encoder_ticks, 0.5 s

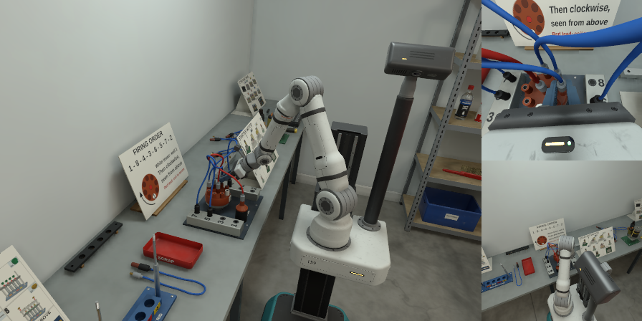R joints 124 26 131 -61 -36 27, -132 -493 936, 10 -76 -64, -99 -13 0, 17. Torso joints 490. Base. Camera 1143 -61 1716, -86 -24 -45, -30 95 6
3455,2342,3540,1356,1643,2350,17,490,0,0,2048

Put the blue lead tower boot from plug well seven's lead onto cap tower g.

3451,2377,3534,1389,1634,2315,0,490,0,0,2048
